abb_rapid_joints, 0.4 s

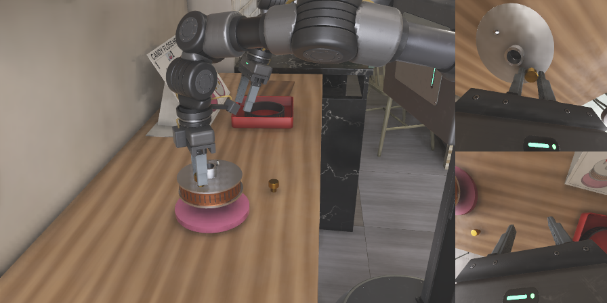R joints 116 27 -109 120 -69 -3 -10, 527 -166 149, 34 7 -94, 20 -98 0, 66. L joints 108 7 -120 57 -76 30 153, 653 170 121, 0 0 -100, -23 97 0, 27. Torso joints 706. Base. Camera 629 941 562, -4 -89 -45, -100 7 -5
T_ROB_R: MoveAbsJ [116.4,27.3,-109.5,119.7,-68.8,-2.9,-10.2], vmax, fine, tool0;
T_ROB_R: g_MoveTo 66.2;
T_ROB_L: MoveAbsJ [107.8,6.9,-120.3,57.4,-75.8,29.6,152.9], vmax, fine, tool0;
T_ROB_L: g_MoveTo 26.7;
Set_torso [705.5];
Set_base [0.0,0.0,0.0];

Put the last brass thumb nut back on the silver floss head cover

T_ROB_L: MoveAbsJ [108.2,6.8,-121.3,57.8,-74.9,30.4,147.9], vmax, fine, tool0;
T_ROB_L: g_MoveTo 0.0;
